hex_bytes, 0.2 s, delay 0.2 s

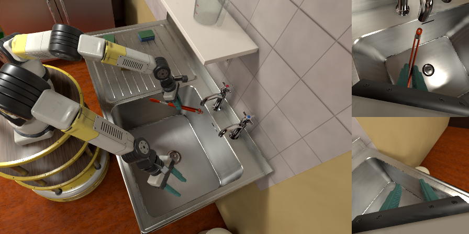R 114 841 187, 65 71 -27, -38 0 -92, 50. L 121 884 601, 42 91 -8, -19 0 -98, 12. Camera 1201, 10 85 51, 99 -12 0

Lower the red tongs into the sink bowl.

8028097FE8008008008B96DB8BE9F3800800800F0E
